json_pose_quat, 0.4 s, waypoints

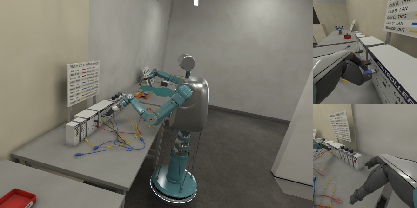R 517 -401 232, -23 63 -74, 94 35 0, 96, tips 15 -12 123, 21 106 124, 4 106 125. L 626 277 98, 64 4 -77, 0 -100 -4, 3, tips 17 -35 124, 16 -60 125, 6 -45 63. Base. Camera 22 1563 694, 16 -94 -31, -97 -22 14
{"right": {"position": [0.517, -0.401, 0.232], "rotation": [0.293, -0.534, -0.766, -0.204], "gripper": 0.096, "thumb": [0.015, -0.012, 0.123], "index": [0.021, 0.106, 0.124], "middle": [0.004, 0.106, 0.125]}, "left": {"position": [0.626, 0.277, 0.098], "rotation": [0.021, -0.940, 0.007, -0.339], "gripper": 0.003, "thumb": [0.017, -0.035, 0.124], "index": [0.016, -0.060, 0.125], "middle": [0.006, -0.045, 0.063]}, "base": [0.000, 0.000, 0.000]}

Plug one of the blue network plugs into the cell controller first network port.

{"right": {"position": [0.516, -0.402, 0.232]}, "left": {"position": [0.631, 0.277, 0.098], "gripper": 0.000, "thumb": [0.020, -0.066, 0.109], "index": [0.022, -0.028, 0.109]}}
